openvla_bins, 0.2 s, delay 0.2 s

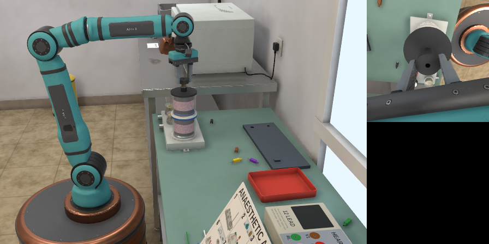R 1 -173 1738, 1 91 41, -89 19 -41, 42. Base. Camera 849, -1 -91 -41

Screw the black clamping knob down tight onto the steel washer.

128 128 128 128 197 161 88 128 128 128
